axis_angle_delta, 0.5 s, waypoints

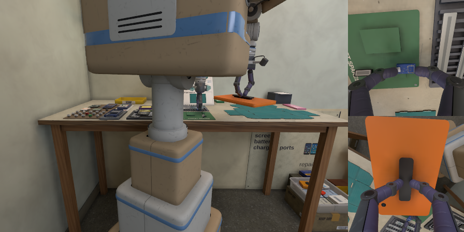R 333 -167 938, 0 0 -100, -87 50 0, 10, tips 0 -13 144, 0 14 145. L 437 69 822, 0 0 -100, 88 48 0, 28, tips 0 23 130, 0 -22 131. Base. Camera -453 -287 1029, 84 48 -25, 50 -87 1

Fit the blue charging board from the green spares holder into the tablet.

right position: 0.0 0.0 0.0; rotation: -0.95 -0.30 0.03 0.1; gripper: 0.0; thumb: 0.0 3.6 -2.5; index: 0.0 -4.9 -4.2
left position: -6.4 5.4 2.7; rotation: -0.59 0.43 0.69 0.6; gripper: 1.3; thumb: 0.0 -0.7 -0.4; index: 0.0 1.2 -0.6
base: 0.0 0.0 0.0
